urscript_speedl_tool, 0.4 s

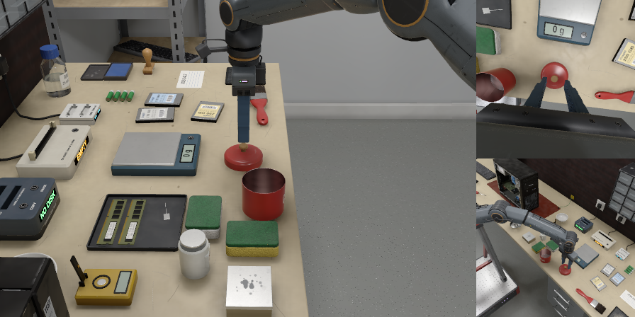R 8 560 947, -1 100 0, 2 0 100, 46. Camera 639, 0 56 83, 100 1 0

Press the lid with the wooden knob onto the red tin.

speedl(in_tool([-0.001, -0.010, 0.084, 0.00, 0.00, 0.00]), a=5)
rq_move(164)
